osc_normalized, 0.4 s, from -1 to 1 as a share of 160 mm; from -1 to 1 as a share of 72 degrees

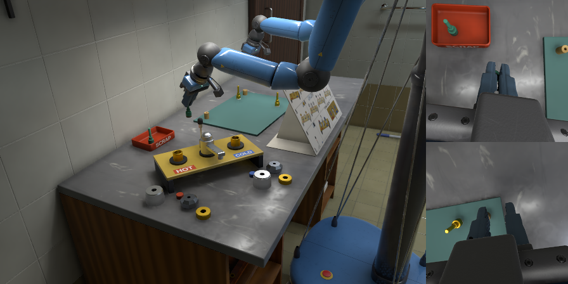R 689 -279 133, 37 0 -93, 0 -100 0, 25. L 603 284 160, 56 -10 -82, -18 -98 0, 7. Base. Camera -168 1209 601, 52 -72 -45, -82 -56 -5

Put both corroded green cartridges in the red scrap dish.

[-0.119, 0.495, -0.071, 0.001, 0.104, -0.002, 0.47, 0.512, 0.196, -0.175, -0.003, 0.003, 0.035, 1.00, 0.000, 0.000, 0.000]
